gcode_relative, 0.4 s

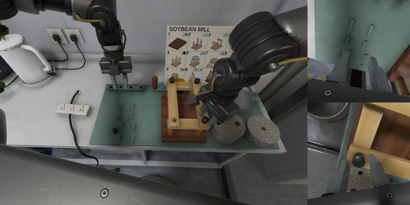R 391 -115 950, 0 0 -100, 76 65 0, 35. L 481 233 933, -22 -7 -97, 25 -97 1, 35. Base. Head 12 55. Camera 122 14 1380, 56 12 -82, 21 -98 0

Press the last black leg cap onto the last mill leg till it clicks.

T1 G91 G1 X49.8 Y-45.2 Z14.5
T2 G91 G1 X-60.3 Y3.5 Z-39.0 A-5.9 B10.3 C23.2 S34.9
